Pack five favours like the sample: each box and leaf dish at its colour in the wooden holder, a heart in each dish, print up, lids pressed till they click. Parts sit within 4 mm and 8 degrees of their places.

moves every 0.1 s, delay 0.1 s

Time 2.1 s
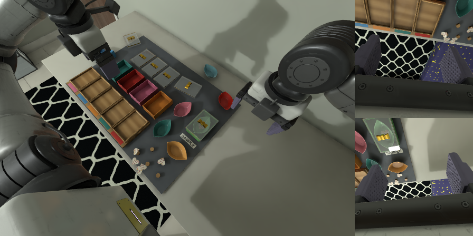C565 R548582289500600500572500430094e597546224 L447576327500600500572500430094e374566326 E544566

hold
B500502500
B500508500
B500517500
B500526500
B500533501
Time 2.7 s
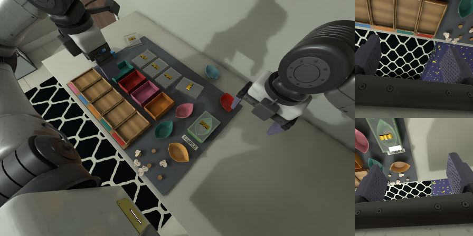C566 R549582289500600500572500430094e596546224 L447576326500600500572500430094e374566326 E544566

B500540501
B500547500
B500553500
B500559501
B500563501
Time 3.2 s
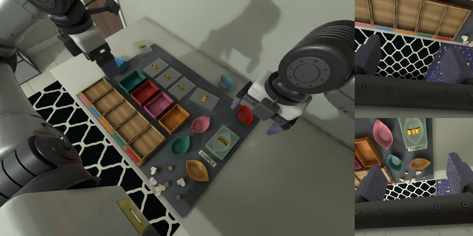C566 R549582289500600500572500430094e599546222 L447576327500600500572500430094e376566324 E544566

B500566500
B501568500
B501569501
B500570501
B500570501
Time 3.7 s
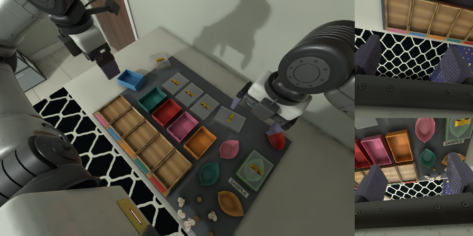C565 R549582289500600500572500430094e599546221 L447576327500600500572500430094e377566323 E544566

B500568501
B500565501
B501562500
B501558500
B500552501
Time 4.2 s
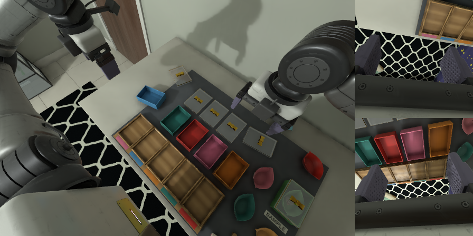C565 R548582289500600500572500430094e597546224 L447576327500600500572500430094e374566326 E544566

B500545501
B500539500
B500532500
B501524500
B501515500
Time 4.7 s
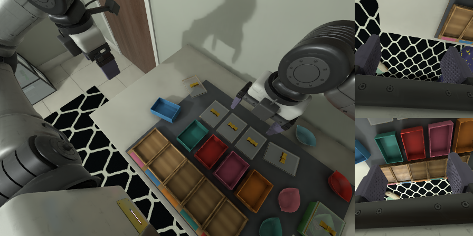C565 R548582289500600500572500430094e598546223 L447576327500600500572500430094e375566325 E544566

B500507500
hold
hold
hold
hold
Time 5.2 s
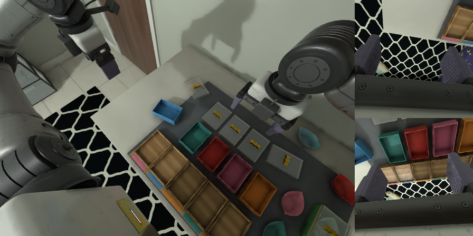C566 R549582289500600500572500430094e597546224 L447576327500600500572500430094e374566326 E544566

hold
hold
hold
R507504491
R515508480
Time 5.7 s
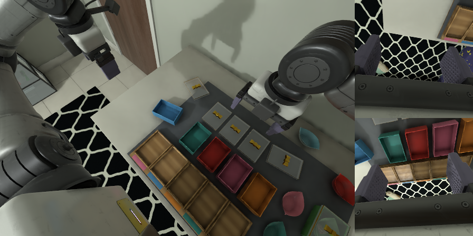C565 R550583288500600500572500430094e598547222 L447576327500600500572500430094e374566326 E544566

R523513469
R529516463
R531517460
R531517459
R531517459e516511450
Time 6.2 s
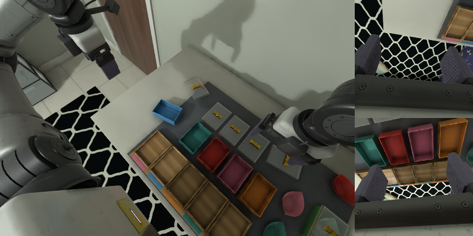C565 R563590270500600500572500430094e607552206 L447576327500600500572500430094e374566326 E544566

R531517460e513511449
R530516460e510512448
R530517460e506512448
R531517460
R531517459
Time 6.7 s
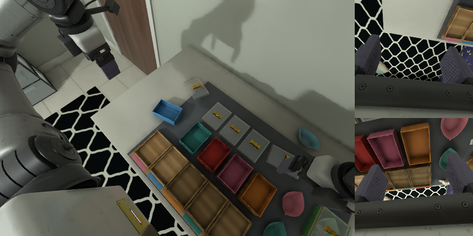C565 R580600248500600500572500430094e614559177 L447576327500600500572500430094e374566326 E544566

R531517459
R530517460
R530517460
R531517460
R531516460
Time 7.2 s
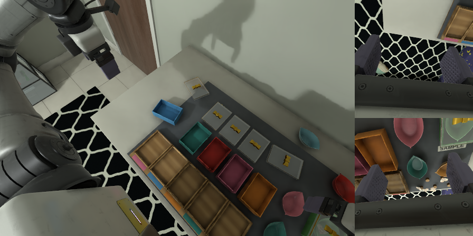C565 R596609226500600500572500430094e610566148 L447575327500600500572500430094e374566326 E544566

R530516461
R525513468
R518510477
R510505488
hold
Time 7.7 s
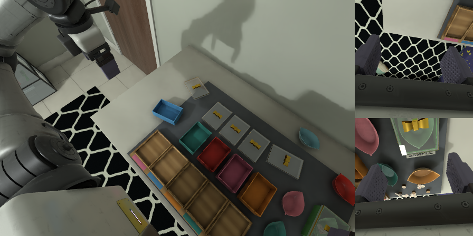C566 R610616208500600500572500430094e602569127 L447576327500600500572500430094e374566326 E544566

R500500500
hold
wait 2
Re500495501 Le500501500
hold
Re500493500 L500501500e500502500
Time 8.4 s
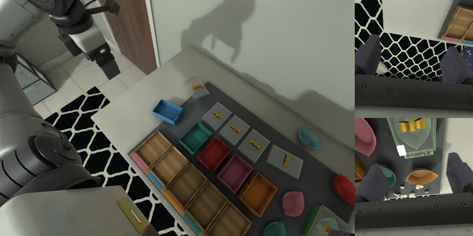C565 R610617208500600500572500430094e602569127 L447577327500600500572500430094e374567326 E544566

R500502500 Le499503500
Re501491500
Re500491501 Le500501500
Re500490501 Le500500499
Re500488501 Le500499499
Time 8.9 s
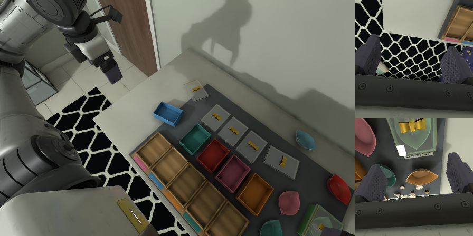C565 R610622208500600500572500430094e602569127 L447581327500600500572500430094e374572326 E544566

Re501487501 L500501500e500500498
Re501487502 Le499499497
Re501485502 Le499498497
Re501487502 Le499499497
Re501489502 Le500499497
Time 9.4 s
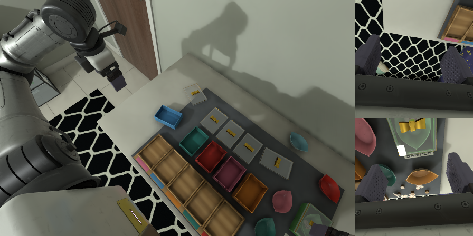C565 R610631208500600500572500430094e602570128 L447591327500600500572500430094e374581325 E544566

Re501488502 Le500499496
Re501486503 Le500499495
Re502485504 Le499498494
Re502485504 Le499497494
Re502486504 Le499497494
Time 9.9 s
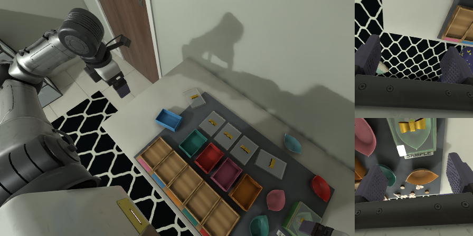C565 R610640208500600500572500430094e603573130 L447600327500600500572500430094e373589322 E544566

Re501487503 Le499497494
Re501488504 Le499497493
Re502487505 Le499496492
Re502486505 Le499495492
Re502486505 Le498494492
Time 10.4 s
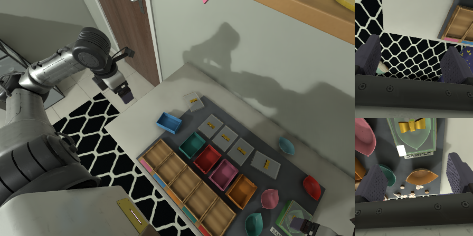C565 R610650208500600500572500430094e604576132 L447610327500600500572500430094e373597319 E544566

Re502487505 Le498493492
Re502487505 Le498493492
Re502488505 Le499493492
Re501488505 Le498492492
Re501488505 Le498491492
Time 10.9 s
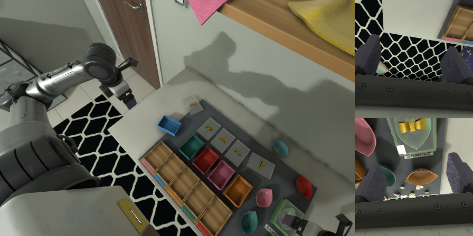C565 R610661208500600500572500430094e605579135 L447621327500600500572500430094e372604313 E544566

Re501488506 Le498490492
Re502488506 Le498490492
Re501489506 L500499500e498490492
R500499500e501488506 Le498489492
Re501490506 Le499489493
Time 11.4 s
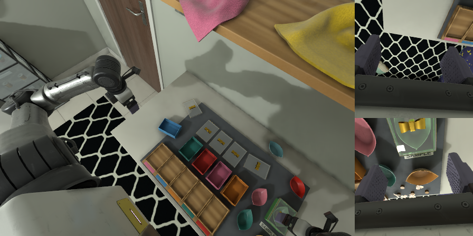C565 R610670208500600500571500430094e606583138 L447630327500600500572500430094e371608310 E544566

Re501492504 Le499492495
Re501495503 Le499494497
Re500496502 L500499500e500495498
Le500496498
R500499500
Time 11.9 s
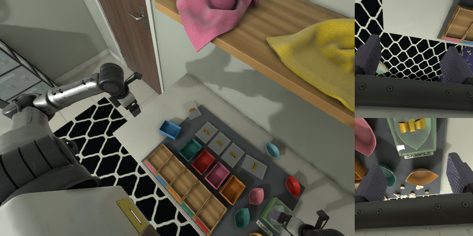C565 R610677208500600500572500430094e606585140 L447636327500600500572500430094e370611307 E544566

R500499500
hold
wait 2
E488501
E462503
E428505
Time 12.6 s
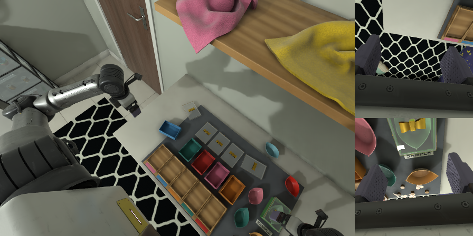C566 R610678209500600500572500431094e607586142 L446637326500600500572500431094e369611306 E543566

E398507
E381508
E380509
E397508
E429505
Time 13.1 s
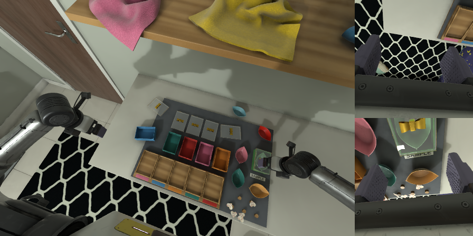C568 R609677267500600500597500475094e640585207 L409636289500600500597500475094e352610234 E514568

hold
hold
hold
hold
hold
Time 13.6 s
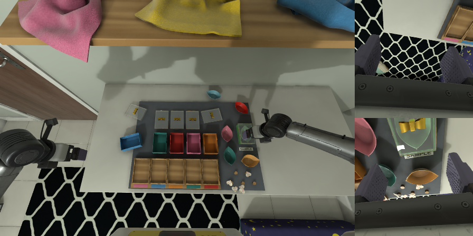C569 R598677294500600500600500499094e643585242 L399636266500600500600500499094e357610199 E500569

hold
L502501501500500500490
L510507503e493486509
L520515507e488477520
L528522509
L534526511
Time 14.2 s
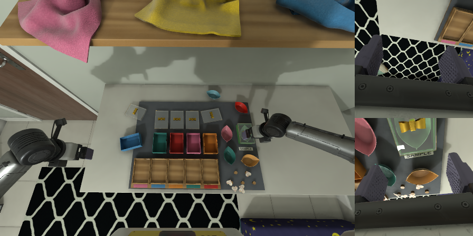C569 R598677294500600500600500499094e643585243 L405641268499600500600501499085e355605203 E500569

L540529512e518534531
L542530514e522534532
L542531514e529539529
L543532514e530536528
L544532513e531531526
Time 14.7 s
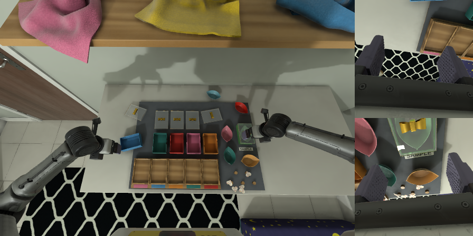C569 R598677294500600500600500499094e643585243 L427658275500600500600500499084e365622220 E500569

L542531514e535531522
L542532513
L543532512
L543531513
L542531514
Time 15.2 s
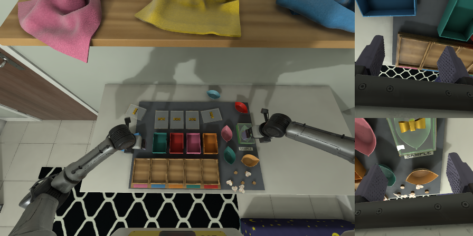C569 R598677294500600500600500499094e643585243 L453677283500600500600500499084e389642233 E500569

L542531514
L541531513
L536527512
L528521509
L516513505
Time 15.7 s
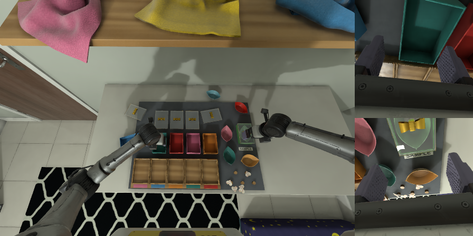C569 R598677294500600500600500499094e643585243 L473693290500600500600500499084e409650239 E500569

L506504502500501500500
hold
hold
L499508500
L499515501
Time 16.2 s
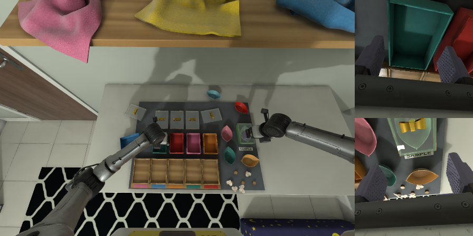C569 R598677294500600500600500499094e643585243 L475694290500600500600500498084e411651240 E500569

L499514501
L499509501
L500504500
hold
L500500500501500499488
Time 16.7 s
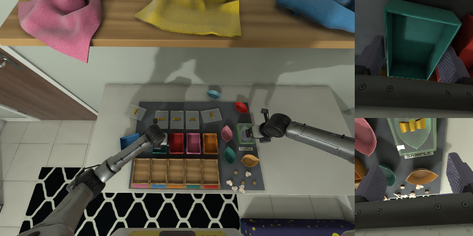C569 R598677294500600500600500499094e643585243 L474699290500600500600500499084e411651239 E500569

hold
L499500500500500500500
hold
hold
hold
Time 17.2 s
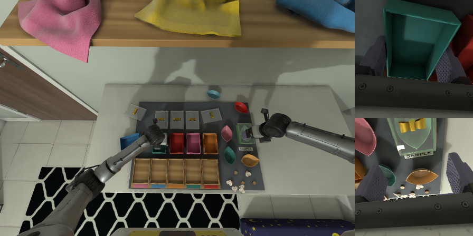C569 R598677294500600500600500499094e643585243 L474699291500600500600500498076e411651239 E500569

hold
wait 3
L501498500
L501491499
L503483498
L509474492
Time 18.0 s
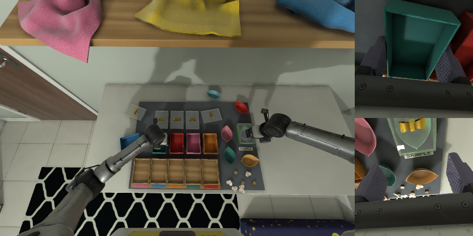C569 R598677294500600500600500499094e643585243 L475695290500600500600500498075e411651239 E500569

L519468485
L527470478
L532475474e520506502
L534480471
L536483471
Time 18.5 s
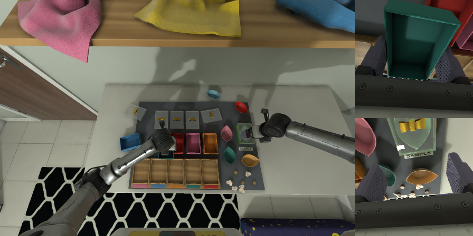C569 R598677294500600500600500499094e643585243 L489680278500600501600500499075e420654239 E500569

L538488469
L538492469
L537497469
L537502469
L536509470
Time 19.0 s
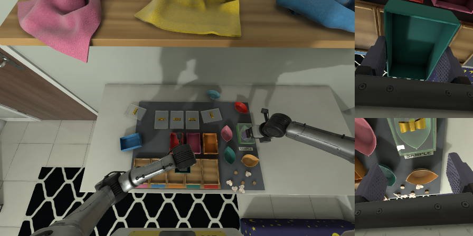C569 R598677294500600500600500499094e643585243 L508677263500600501600500499075e434657236 E500569

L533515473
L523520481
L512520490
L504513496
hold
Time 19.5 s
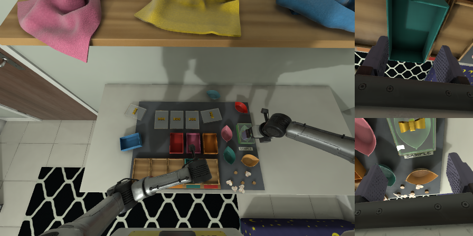C569 R598677294500600500600500499094e643585243 L520686252500600500600500499072e444659229 E500569

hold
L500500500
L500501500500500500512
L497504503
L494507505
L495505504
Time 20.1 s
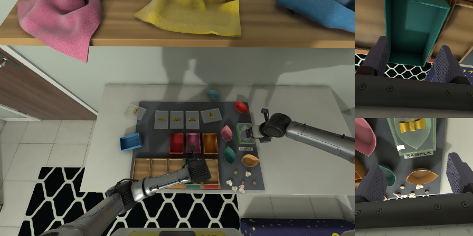C569 R598677294500600500600500499094e643585243 L519688253500600500600500499076e443659229 E500569

L498502502
hold
L500500500
hold
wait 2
L500507500
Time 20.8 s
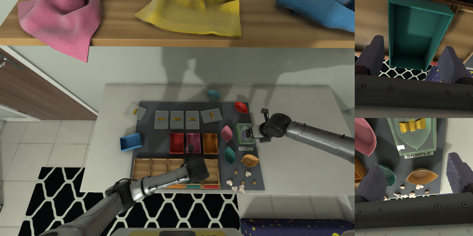C569 R598677294500600500600500499094e643585243 L519688253500600500600500499084e443659229 E500569

L500514500499500500500
L500513499
L500508500
L500504500
hold
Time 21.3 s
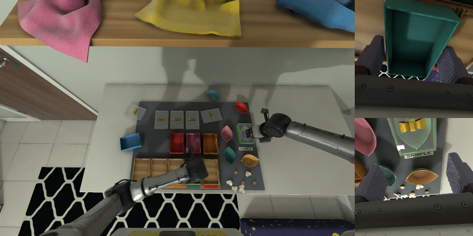C569 R598677294500600500600500499094e643585243 L519693253500600499600500498084e442659228 E500569

hold
L500500500500500500488
hold
hold
hold
hold
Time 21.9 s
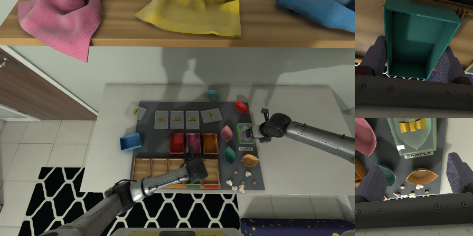C569 R598677294500600500600500499094e643585243 L519693253500600499600500498075e442659228 E500569

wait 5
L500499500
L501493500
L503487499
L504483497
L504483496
